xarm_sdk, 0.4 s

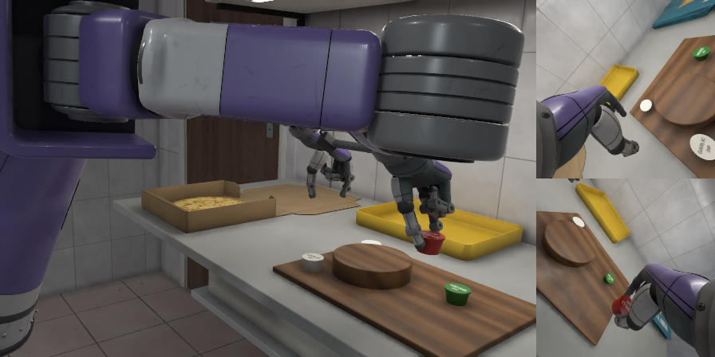R 510 -186 161, 10 -29 -95, 94 33 0, 21, tips 15 22 124, 15 71 126, 7 45 62, -10 43 56. L 556 153 144, 0 10 -99, -99 16 2, 35, tips 15 -12 124, 15 -81 126, 6 -43 75, -10 -40 66. Base. Camera 6 -700 381, 42 88 -21, 90 -43 3
right.set_servo_cartesian([509.7, -185.6, 160.6, 179.9, 18.1, 109.3])
right.set_gripper_position(185)
right.move_thumb(14.9, 22.0, 124.3)
right.move_index(15.2, 70.7, 125.5)
right.move_middle(6.5, 45.0, 62.2)
right.move_ring(-10.1, 42.9, 55.7)
left.set_servo_cartesian([555.6, 153.4, 144.3, 179.0, 5.7, -99.2])
left.set_gripper_position(308)
left.move_thumb(14.8, -12.4, 124.5)
left.move_index(15.2, -81.0, 125.5)
left.move_middle(5.9, -43.4, 74.5)
left.move_ring(-9.7, -39.8, 66.2)
base.move(0.0, 0.0, 0.0)

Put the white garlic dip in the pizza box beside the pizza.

right.set_servo_cartesian([510.4, -204.6, 172.4, 180.0, 18.2, 109.7])
right.set_gripper_position(51)
right.move_thumb(15.2, 33.4, 122.3)
right.move_index(16.5, 59.0, 123.2)
right.move_ring(-10.1, 42.4, 56.0)
left.set_servo_cartesian([508.3, 105.5, 109.6, 178.9, 13.4, -84.2])
left.move_thumb(14.8, -12.3, 124.5)
left.move_index(15.3, -81.2, 125.6)
left.move_middle(5.9, -44.0, 74.0)
left.move_ring(-9.7, -39.7, 66.2)
base.move(0.0, 0.2, 0.0)
